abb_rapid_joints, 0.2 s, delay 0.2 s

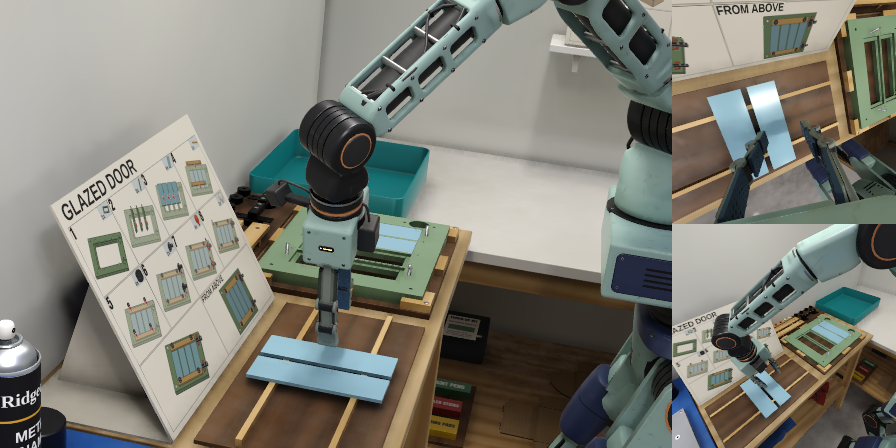R joints -48 48 -3 82 -13 65 53, 435 321 922, 0 -34 -94, 0 -94 34, 58. Torso joints 393. Base. Camera 198 1592 1534, 18 -92 -35, -97 -22 9
MoveAbsJ [-47.7,47.9,-2.9,82.1,-13.0,65.0,52.6], vmax, fine, tool0;
g_MoveTo 58.3;
Set_torso [393.0];
Set_base [0.0,0.0,0.0];

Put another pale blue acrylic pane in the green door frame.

MoveAbsJ [-47.9,49.1,-2.7,81.3,-13.1,64.5,52.7], vmax, fine, tool0;
